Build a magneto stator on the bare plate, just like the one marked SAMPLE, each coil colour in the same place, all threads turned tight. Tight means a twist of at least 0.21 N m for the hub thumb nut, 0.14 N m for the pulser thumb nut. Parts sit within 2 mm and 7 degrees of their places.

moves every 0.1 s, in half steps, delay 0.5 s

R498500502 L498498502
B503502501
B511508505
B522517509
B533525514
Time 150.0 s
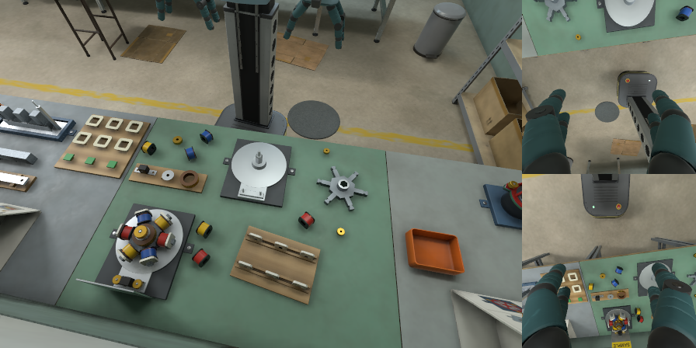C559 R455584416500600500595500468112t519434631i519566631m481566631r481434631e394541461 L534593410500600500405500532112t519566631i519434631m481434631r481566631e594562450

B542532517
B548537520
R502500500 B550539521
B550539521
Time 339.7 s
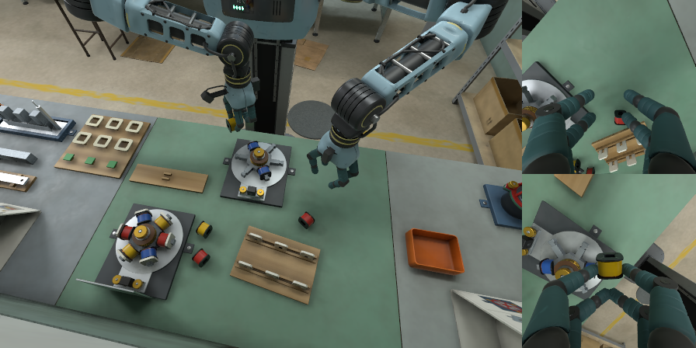C559 R492632375498600502450497587027t518480630i519523631m481506627r481495626e421560392 L542634333501600500565500424038t519527631i519473631m481473631r481527631e599561380

R523590503498490498500e539542500
R505582503e518538500 Le497504496
R498558502
R498532502
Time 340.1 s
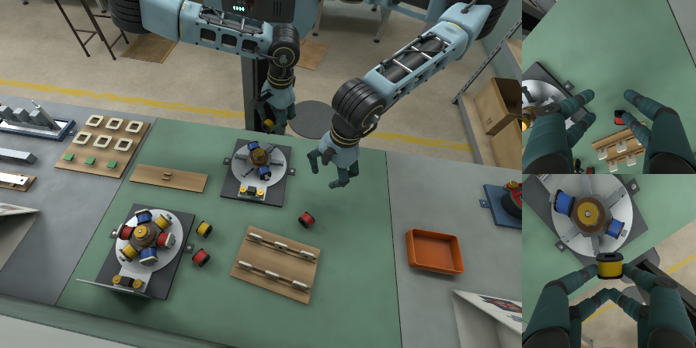C559 R514637377497600503427496568027t518480630i519523631m481506627r481495626e442565388 L542634333500600500565500424038t519527631i519473631m481473631r481527631e599561380

hold
hold
hold
hold
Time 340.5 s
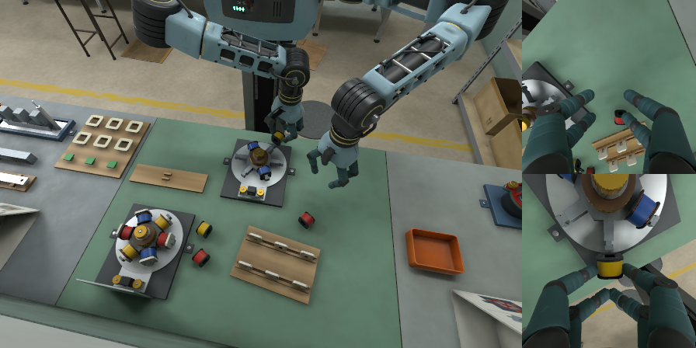C559 R517650378497600502424496565027t518480630i519523631m481506627r481495626e447571388 L542634333501600500565500424038t519527631i519473631m481473631r481527631e599561380

hold
hold
hold
R496498503
hold
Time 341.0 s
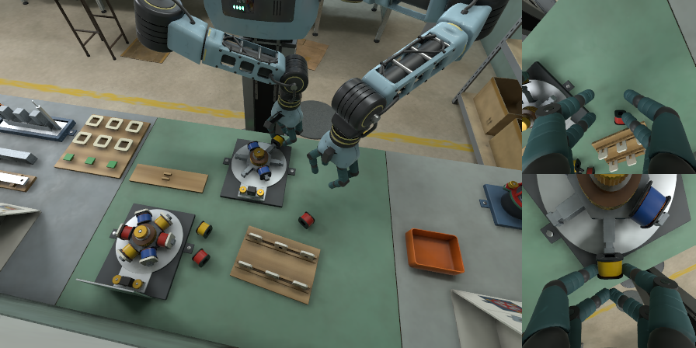C559 R517652378497600502424497565027t518480630i519523631m481506627r481495626e447572388 L542634333500600500565500424038t519527631i519473631m481473631r481527631e600562380

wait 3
R500498498500502500500
R497500496
R494500493
R490500490500502500500t501522491i499463481m500481488r500519488
R482498483
R477498478
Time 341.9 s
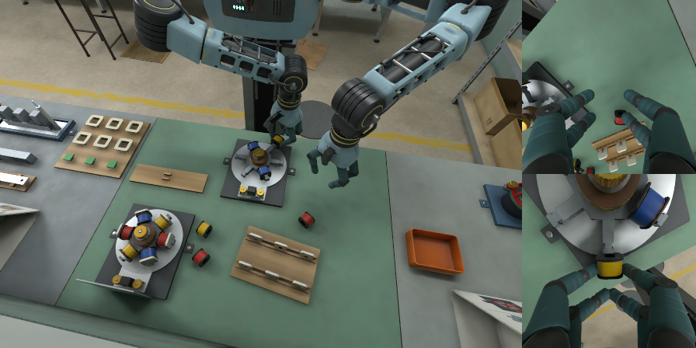C559 R517652378497600502424497565027t518480630i519523631m481506627r481495626e447572388 L542634333500600500565500424038t519527631i519473631m481473631r481527631e599562380

R474498473
R472498471
R476498474
R480498482
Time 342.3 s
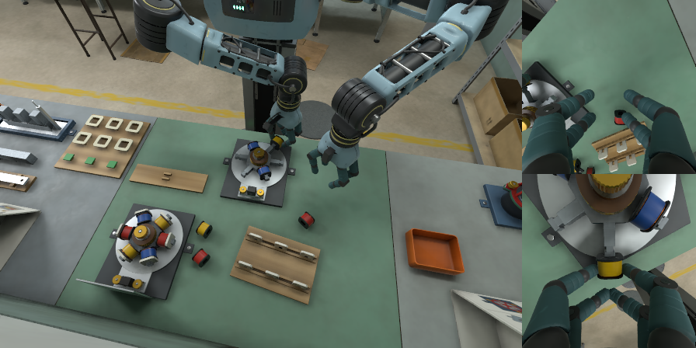C559 R516652376497600502425496566027t518480630i519523631m481506627r481495626e446572388 L542634333500600500565500424038t519527631i519473631m481473631r481527631e599562380

R487498488
hold
hold
hold
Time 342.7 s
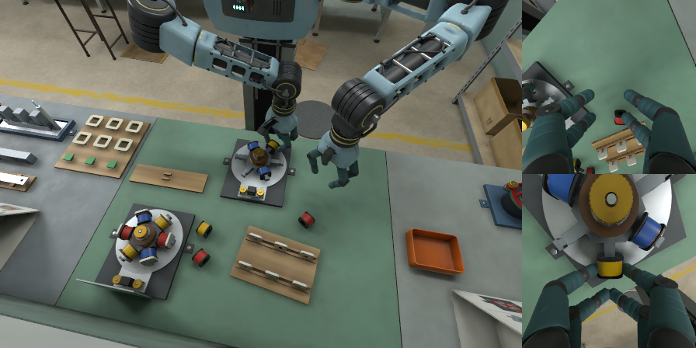C559 R512652371497600502425496566027t519480630i519523631m481506627r481495626e443573388 L542634333500600500565500424038t519527631i519473631m481473631r481527631e600562380

hold
Rt500512497i500480493m500490495r500510495
Rt501500500i500499500m500499500r500499500
Rt500498500i500502500m500502500r500498500
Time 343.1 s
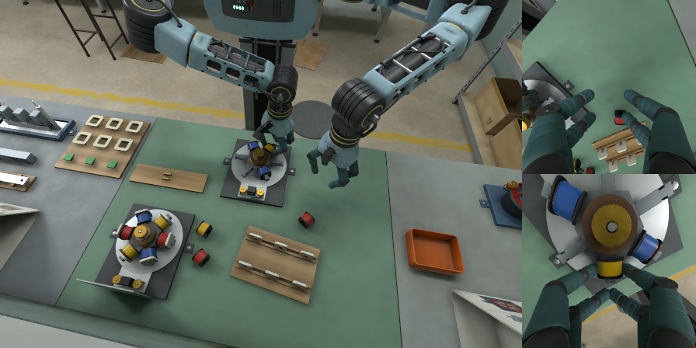C559 R510652369497600503425496566027t519480630i519523631m481506627r481495626e442573388 L542634333500600500565500424038t519527631i519473631m481473631r481527631e600562380

R496500501t500496500i500504500m500504500r500497500
Rr500498500
hold
Rt500501500i500498500m500510502r500489502
Rt500501500i500497500m500512503r500487503
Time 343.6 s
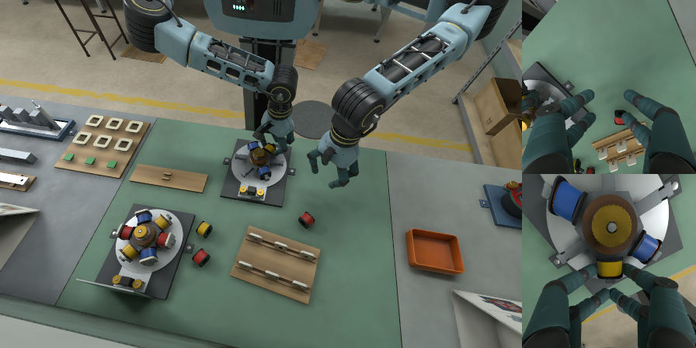C559 R510652369497600502425496566029t519479631i519524631m481506627r481494627e442573388 L542634333500600500565500424038t519527631i519473631m481473631r481527631e599562380

R498484502m500511503r500488503 L496490499
R495458503m500507502r500492502 L490474492
R475428505500504500500t500498500i500501499m500506501r500494501e467458501 L478470472e491494496
R443408512500512500500i500501500e436442505 L458484443498498502500e444492465
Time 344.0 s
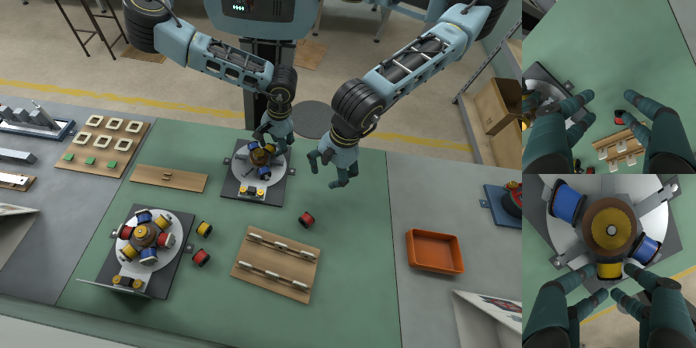C559 R510652369497600502425496566036t519475631i519528631m481510627r481491627e442573388 L542634333500600500565500424038t519527631i519473631m481473631r481527631e600562380

R409406515500518500500r500497501e405440513 L440514416
R381418518500524498500e379446527 L428542400
R364436522500528498500e366454542 L431564404
R354452524500530500500 L440576418
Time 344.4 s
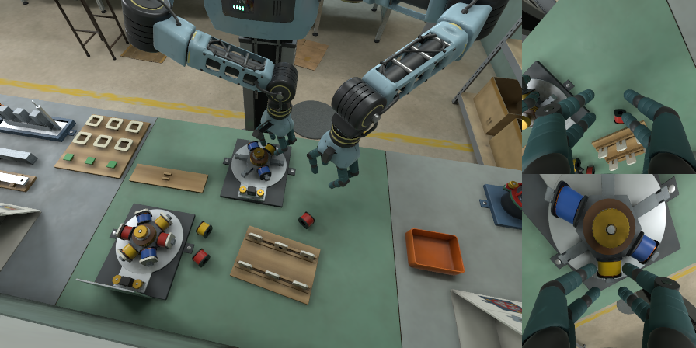C559 R510650369497600502425496566033t519476631i519525631m481521630r481479630e441572388 L541633332501600500565500424038t519527631i519473631m481473631r481527631e599561379

R350462527500530500500 L457574441
R348472527500530500500 L475564466
R346482527500532500500e376494593 L487546484
R346490527500532502500e384500603 L495526495
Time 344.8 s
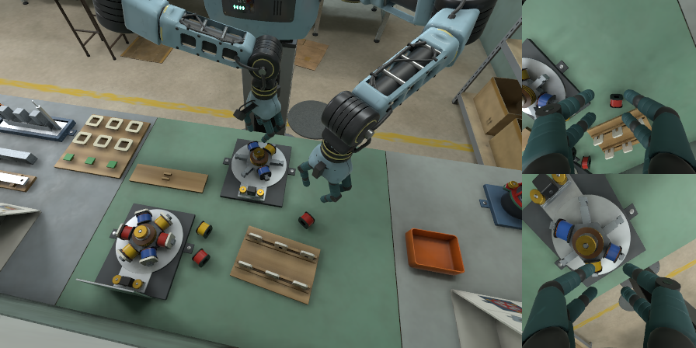C559 R495634371498600501432498574036t519474631i519526631m481525631r481474631e422560391 L532635318500600501566501425038t519527631i519473631m481473631r481527631e582563370

R346498527500532502500e395504614
R346506527500532500500
R352514524500530500500
R362522524500528500500
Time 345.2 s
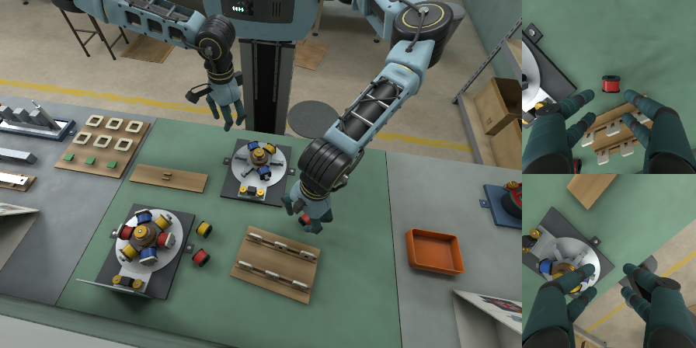C559 R471628375500600501446500584036t519474631i519526631m481525631r481474631e399557404 L525646309500600501566501425038t519527631i519473631m481473631r481527631e571571366

R386528521500524502500
R417534515500516502500
R451530510500510502500
R476520505
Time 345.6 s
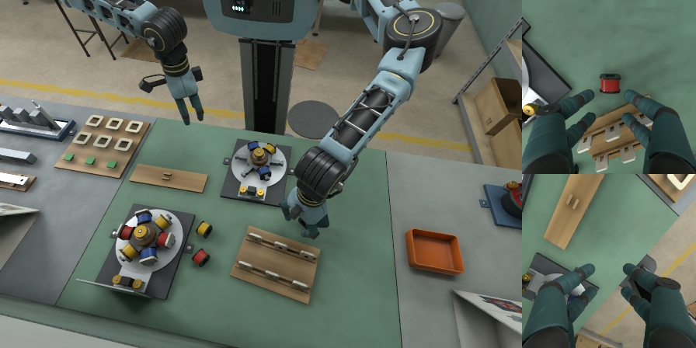C559 R446628379501600500462500593036t519474631i519526631m481525631r481474631e382559424 L525649308500600500566500425038t519527631i519473631m481473631r481527631e570571366

hold
hold
hold
hold
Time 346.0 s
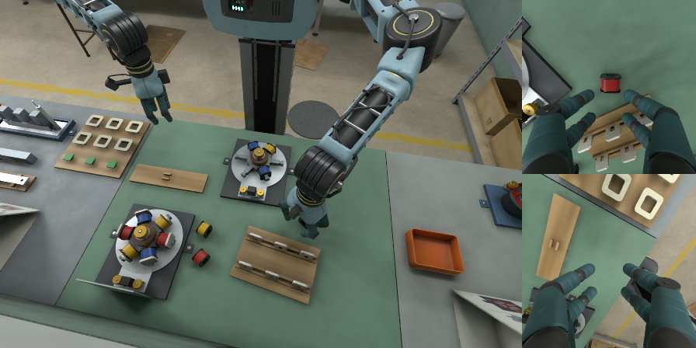C559 R428632382501600500474501597036t519474631i519526631m481525631r481474631e376564438 L525649308500600500566500425038t519527631i519473631m481473631r481527631e570571366

hold
R502498502
R504498501
hold
hold
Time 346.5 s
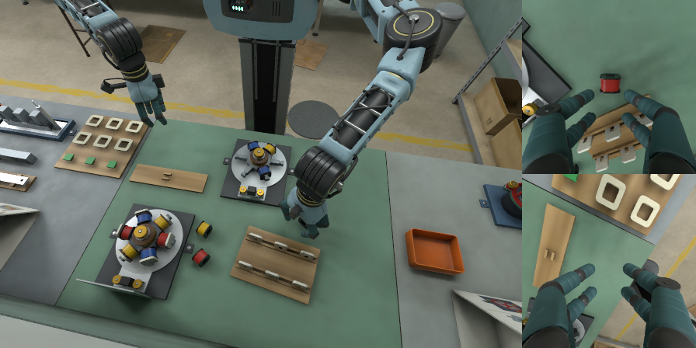C559 R426634382501600500475500597036t519474631i519526631m481525631r481474631e376565438 L525649308500600500566500425038t519527631i519473631m481473631r481527631e570571366

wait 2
L502514502
L504528501
L504538501
L504536501
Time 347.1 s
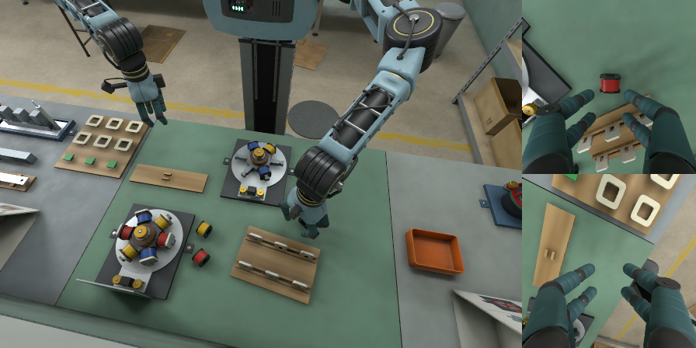C559 R426634382501600500475500597036t519474631i519526631m481525631r481474631e376565438 L525649308500600500566500425038t519527631i519473631m481473631r481527631e570571366

L502528502
L500520502t500493500i500505501m500506500r500493500
L500510502t500488500i500511501m500511500r500489500
L501506504t500494500i500511500r500494500
Lt500500499i500500499m500505500r500494500
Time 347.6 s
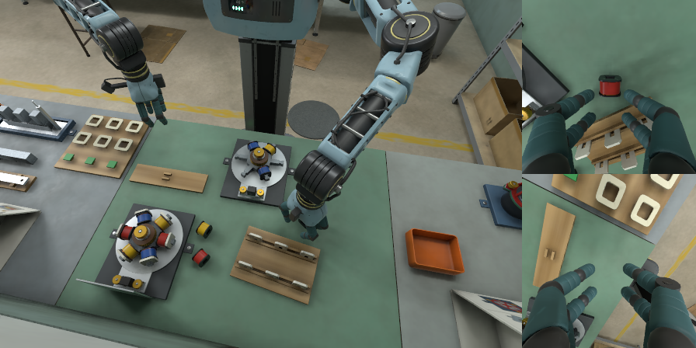C559 R426634382501600500475500597036t519474631i519526631m481525631r481474631e376565438 L525653308500600500566500425038t519527631i519473631m481473631r481527631e569574366

Lt500492498i500509497m500505498r500493498
Lt500482494i500522492m500517493r500481492
Lt500475490i500534485m500528485r500471484
Lt500474488i500538481m500526484r500474484
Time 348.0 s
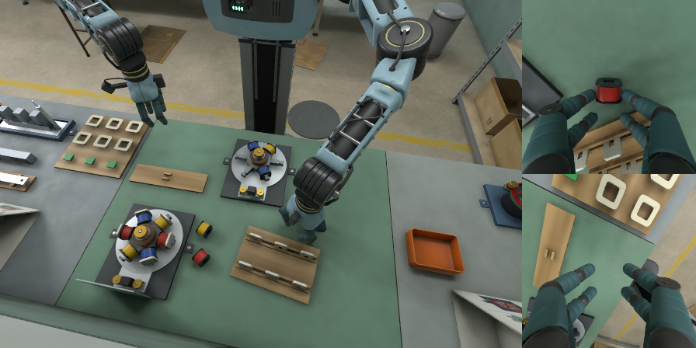C559 R426634382501600500475500597036t519474631i519526631m481525631r481474631e376565438 L525656308500600500566500425030t519522632i519476632m481480631r481520631e569576366

Lt500476489m500519488r500482488
L497488507500502500500i500537482m500518489r500482489
L488468513500506500500
L468444533500514500500
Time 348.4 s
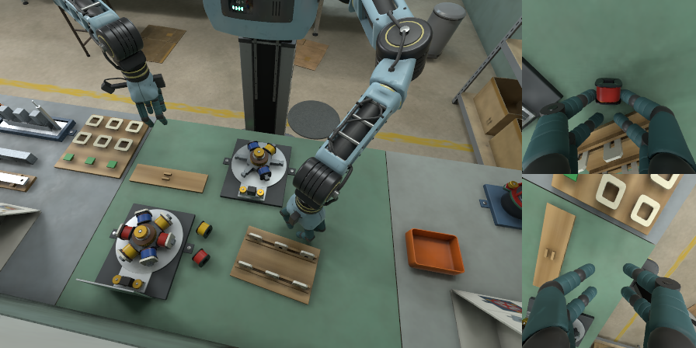C559 R426634382501600500475500597036t519474631i519526631m481525631r481474631e376565438 L525657308500600500566500425028t519521631i519476631m481492628r481507627e569576366

L441430559500528500500e508456498
L417426584502540502500e500450500
L402430600502548502500
L393438608502552502500
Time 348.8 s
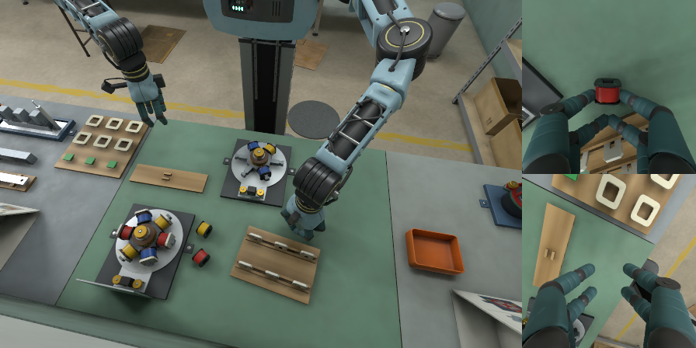C559 R426634382501600500475500597036t519474631i519526631m481525631r481474631e376565438 L525656308500600500565500424027t519520631i519476631m481494626r481505626e569575366

R500500502 L390446610502554502500
L388454613504554499500e448474496
L387460615504554501500e434478495
L387470617504554501500
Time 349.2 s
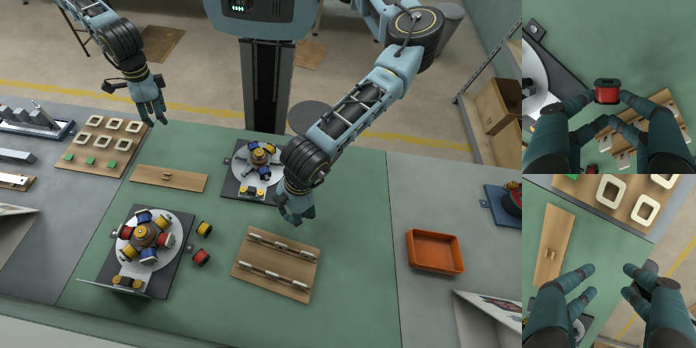C559 R426634382501600500475500597036t519474631i519526631m481525631r481474631e376565438 L515646318499600500553500415027t519520631i519476631m481494626r481505626e570567366

L388480619504556501500
L396498611502554502500
L410522598502546502500
L433552573502534502500e430528506
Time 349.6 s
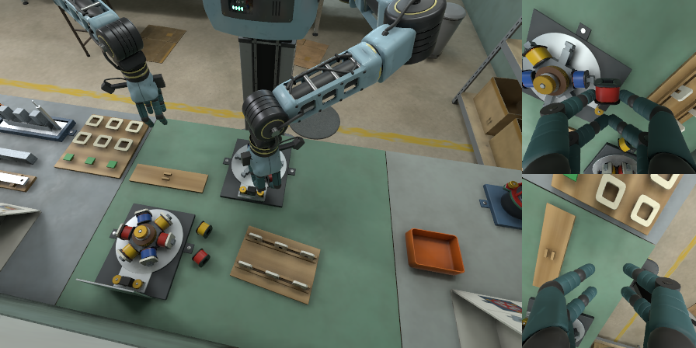C559 R426634382501600500475500597036t519474631i519526631m481525631r481474631e376565438 L497637335499600501525501403027t519520631i519476631m481494626r481505626e563563366

L462580545502520502500e452536506
Re503494495 L486588519i500538481e470544502
L499580506e480542502
L502556502e490532502
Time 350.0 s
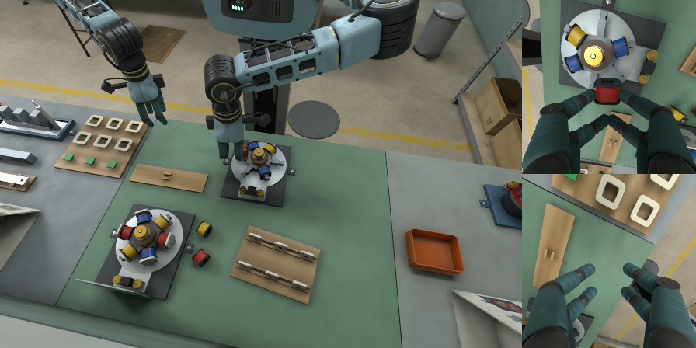C559 R426634382501600500475500597036t519474631i519526631m481525631r481474631e376565438 L478634354500600503494503400027t519520631i519476631m481494626r481505626e550563366

L502530502
hold
hold
hold
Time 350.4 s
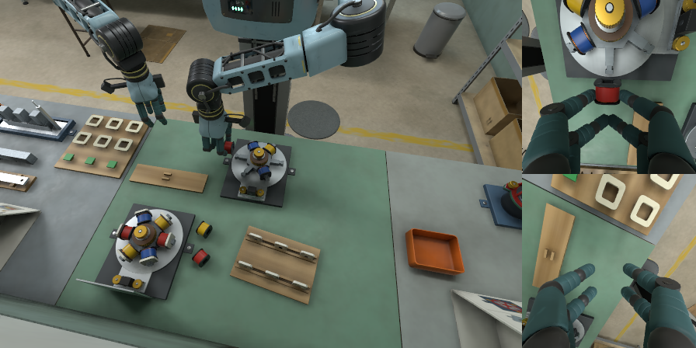C559 R426634382501600500475500597036t519474631i519526631m481525631r481474631e376564438 L471647361501600504482504402027t519520631i519476631m481494626r481505626e544569367

hold
hold
hold
L504496501
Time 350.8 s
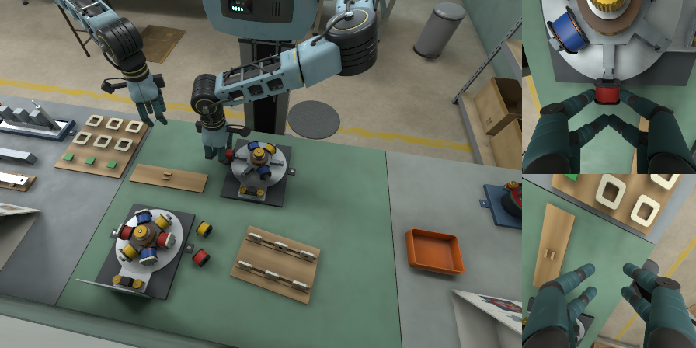C559 R426634382501600500475500597036t519474631i519526631m481525631r481474631e376564438 L471652361500600504482504402027t519520631i519476631m481494626r481505626e543571367

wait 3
L504500499
L505500497
L512500498
L518498496
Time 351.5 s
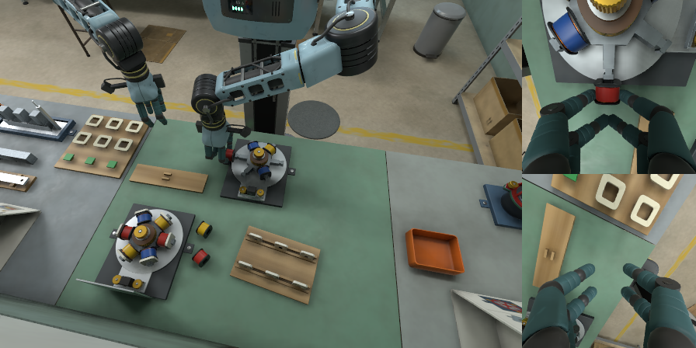C559 R426634382501600500475500597036t519474631i519526631m481525631r481474631e376564438 L471652361500600504482504402027t519520631i519476631m481494626r481505626e543571367

L526498497500500498500
L534498495
L540498494
L542498494
L538498494
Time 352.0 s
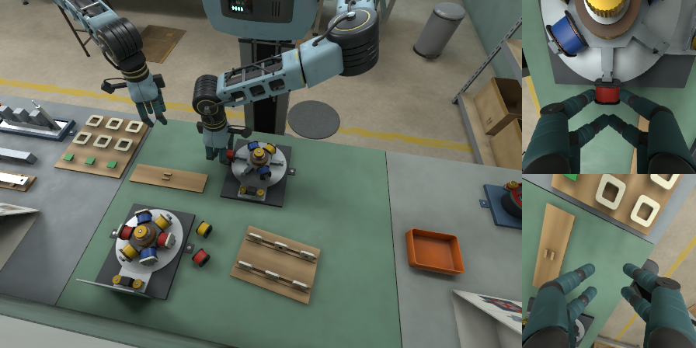C559 R426634382501600500475500597036t519474631i519526631m481525631r481474631e376564438 L473652361500600504482504402027t519520631i519476631m481494626r481505626e545571366

L530498498
L520498498
hold
hold
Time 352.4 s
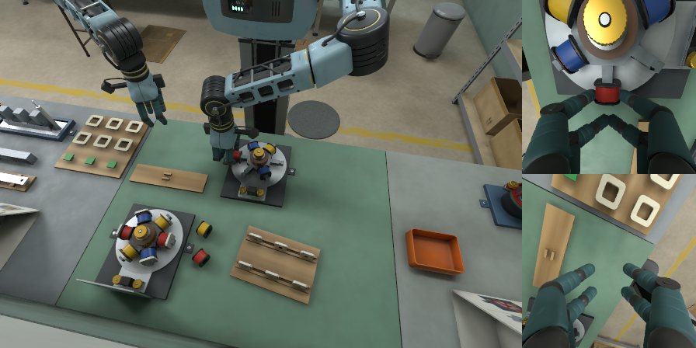C559 R426634382501600500475500597036t519474631i519526631m481525631r481474631e376564438 L477652360501600504482504402027t519520631i519476631m481494626r481505626e548571366

hold
hold
Lt500482494i500530487m500514492r500486492
L504500501500500500500t500494498i500511497m500505497r500495497
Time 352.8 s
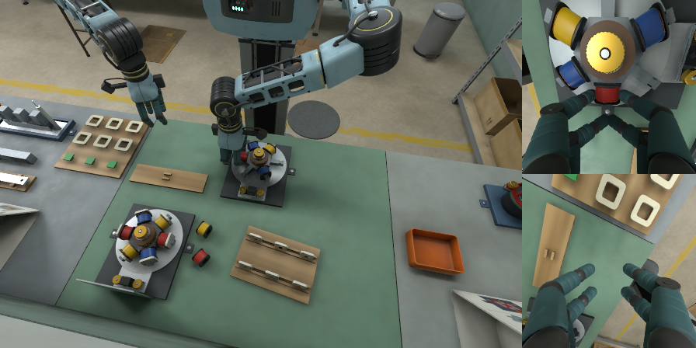C559 R426634382501600500475500597036t519474631i519526631m481525631r481474631e376564438 L482652359501600504482504402027t519520631i519476631m481494626r481505626e553570365

Lt500501500i500499500m500499500r500501500
Lt500503500i500497500m500497500r500503500
Lt500504500i500496500m500496500r500504500
hold
Lt500501500i500499500m500493502r500507502
Li500503500m500490503r500511503
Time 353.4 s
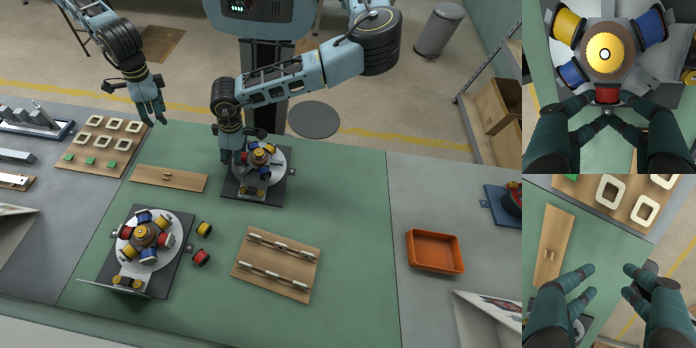C559 R426634382501600500475500597036t519474631i519526631m481525631r481474631e376564438 L482652359501600504482504402029t518520631i519475631m481493627r481505626e553570365

L502492502m500489503r500512503
L502468502i500503500m500491503r500510503
L502438502t500502500i500501500m500493502r500508502e508466500
L502404502i500500499m500495501e513450502
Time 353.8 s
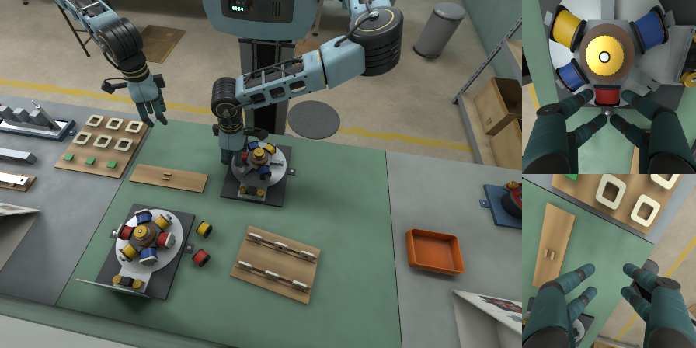C559 R426634382501600500475500597036t519474631i519526631m481525631r481474631e376564438 L482652359501600504482504402037t518524631i519471632m481489627r481510627e553570365

L502390502498500500500e513442503
L503412504494500501500m500498500
L503450504492500500500r500501500
L503480504
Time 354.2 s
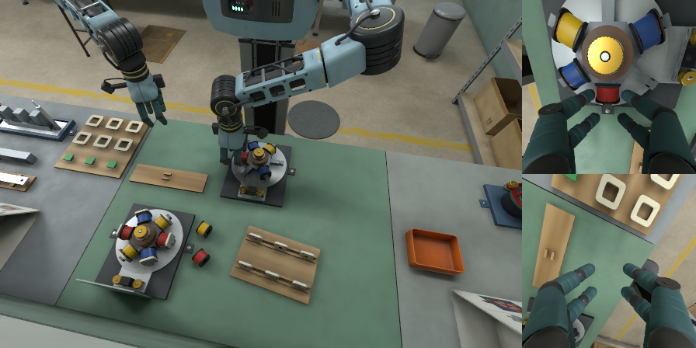C559 R426634382501600500475500597036t519474631i519526631m481525631r481474631e376564438 L482650359501600504482504402034t518524631i519474632m481478630r481522630e553570365

R502498502
hold
hold
B503502500
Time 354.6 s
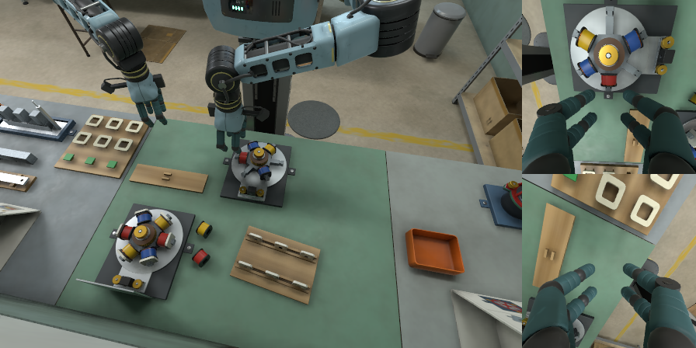C559 R426634382501600500475500597036t519474631i519526631m481525631r481474631e376563438 L482634359500600501482501402036t518526631i519474631m481475631r481525631e556560366

B512508500
B525517500
B537525501
B545531501
B548534501
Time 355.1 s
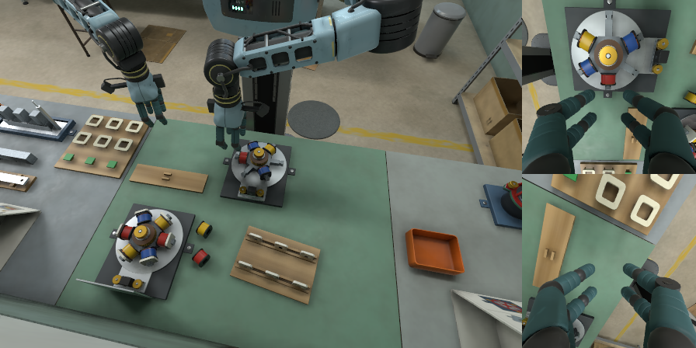C559 R426634382501600500475500597036t519474631i519526631m481525631r481474631e376563437 L482633359501600500482500402036t518526631i519474631m481474631r481526631e556559366

B547533500
B542529500
B533523500
B522515501
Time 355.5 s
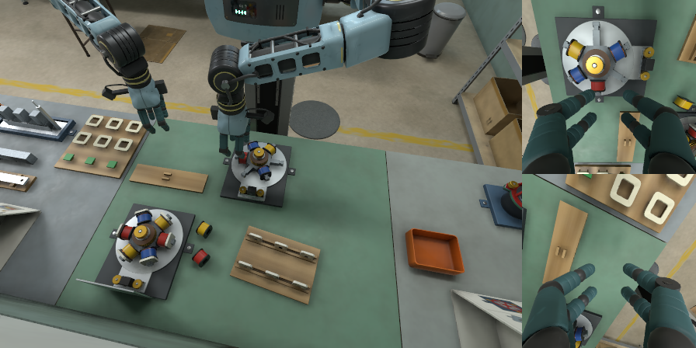C559 R432634370501600500475501597036t519474631i519526631m481525631r481474631e383563421 L488633347501600500483500402036t518526631i519474631m481474631r481526631e563559350

hold
hold
hold
hold
